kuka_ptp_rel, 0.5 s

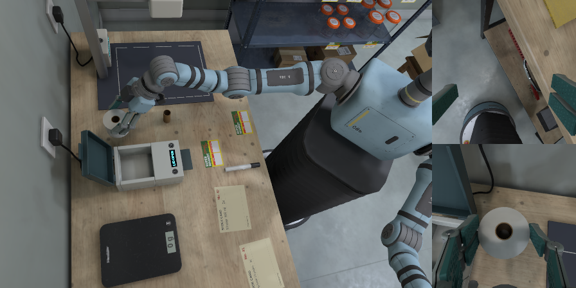R joints 66 51 48 22 -82 -1, 503 -666 1038, 49 -37 -79, -59 -81 1, 71. L joints 56 4 76 13 -114 -158, 565 206 955, 30 -15 -94, 27 -93 24, 120. Torso joints 304. Camera 755 -302 1800, -43 -10 -90, -54 82 17

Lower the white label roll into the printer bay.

R: PTP_REL {A1 -0.56, A2 -1.08, A3 7.41, A4 10.45, A5 -6.86, A6 -11.01}
R: GRIP(60.1)
